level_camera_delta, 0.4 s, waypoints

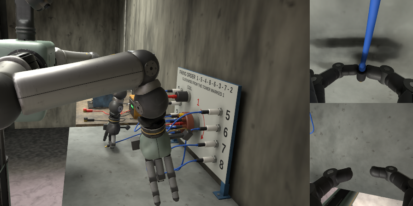R 25 344 653, 11 92 38, 26 35 -90, 25, tips 0 -22 128, 23 103 129, 0 20 131, -23 101 130. L -211 585 1352, -11 99 4, 31 7 -95, 7, tips 0 14 127, 23 -87 141, 0 -11 129, -23 -88 141. Base. Camera 602, 1 23 97, 100 -6 0

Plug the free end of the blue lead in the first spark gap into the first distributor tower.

R499500500500500500501t500500500i500501500m500501500r500501499 L507404491501487497493t500484490i500507503m500527480r500500500 B500500500
